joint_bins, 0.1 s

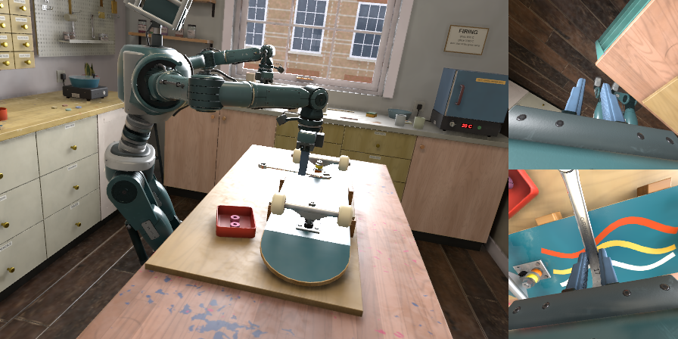R joints 107 74 -107 88 -85 90 40, 449 -471 149, 0 0 -100, 45 89 0, 18. L joints 100 51 -86 80 -86 103 -147, 519 329 233, -1 0 -100, 5 -100 0, 26. Torso joints 417. Base. Camera 48 -1445 492, 24 91 -32, 97 -22 10

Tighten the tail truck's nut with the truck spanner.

128 135 130 127 126 130 148 0 128 128 128 128 128 128 128 60 128 128 128 128
